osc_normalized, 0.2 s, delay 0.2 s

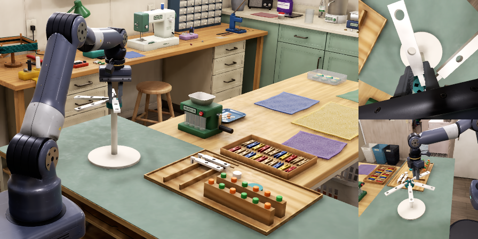R 549 214 253, 0 0 -100, -79 62 1, 22. Base. Camera -689 -1161 869, 71 61 -35, 66 -75 4

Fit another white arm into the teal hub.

[0.002, -0.002, -0.022, 0.000, 0.000, 0.000, 1.00, 0.000, 0.000, 0.000]
